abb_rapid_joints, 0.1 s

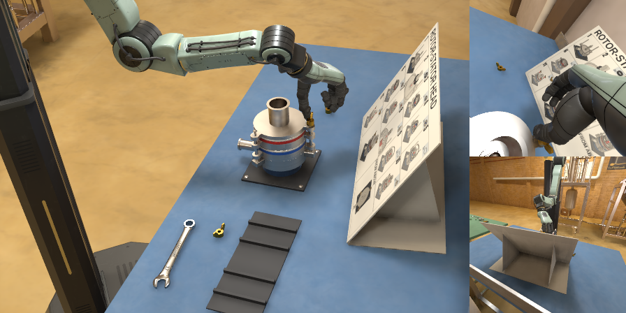R joints 35 16 85 26 -75 -47, 599 -240 173, 0 0 -100, 98 19 0, 50, tips 20 19 149, 30 88 150, 8 88 150, -13 48 80. Torso joints 840. Base. Camera 57 -1491 1110, 19 76 -62, 95 -31 -9
MoveAbsJ [35.0,16.2,84.7,26.5,-75.0,-46.7], vmax, fine, tool0;
g_MoveTo 49.9;
Set_thumb [19.7,19.5,148.8];
Set_index [30.3,88.4,149.8];
Set_middle [8.3,88.5,149.7];
Set_ring [-13.2,48.1,79.7];
Set_torso [840.0];
Set_base [0.0,0.0,0.0];

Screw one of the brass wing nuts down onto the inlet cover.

MoveAbsJ [35.5,18.7,81.2,27.0,-74.1,-47.7], vmax, fine, tool0;
g_MoveTo 44.0;
Set_thumb [19.8,24.9,148.6];
Set_index [30.3,88.6,149.8];
Set_middle [8.3,88.6,149.7];
Set_ring [-13.2,48.5,79.0];
Set_base [0.1,0.0,0.0];
